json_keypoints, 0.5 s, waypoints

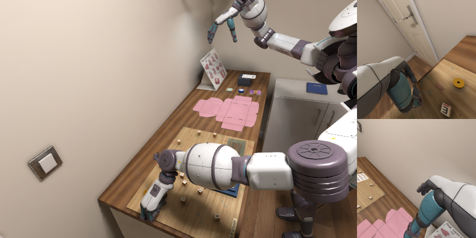R 620 -311 1375, 0 0 -100, 100 0 0, 119, tips 21 -14 152, 30 130 154, 6 130 155. L 872 508 889, 0 0 -100, -48 -87 0, 8, tips 24 -38 134, 26 -77 135, 9 -54 92. Base. Camera 642 915 1644, 19 -81 -56, -98 -18 -8
{"right": {"points": [619.6, -310.9, 1495.1, 550.4, -310.9, 1374.9, 689.4, -310.8, 1375.2], "thumb": [21.3, -13.6, 151.9], "index": [30.0, 129.6, 153.6], "middle": [5.7, 130.2, 154.5]}, "left": {"points": [871.4, 508.6, 1009.0, 865.0, 496.3, 889.0, 878.4, 520.5, 889.0], "thumb": [24.1, -37.6, 133.5], "index": [26.3, -76.8, 135.2], "middle": [8.7, -54.3, 92.4]}, "base": [0.0, 0.0, 0.000]}

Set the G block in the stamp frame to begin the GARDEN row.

{"right": {"points": [619.3, -310.9, 1495.2, 550.2, -310.9, 1375.0, 689.2, -310.8, 1375.4]}, "left": {"points": [871.2, 508.6, 1009.2, 866.2, 498.8, 889.3, 876.9, 518.1, 889.2], "thumb": [24.1, -41.3, 132.2], "index": [27.2, -71.3, 134.8], "middle": [8.7, -54.3, 91.0]}, "base": [-0.1, 0.0, 0.000]}
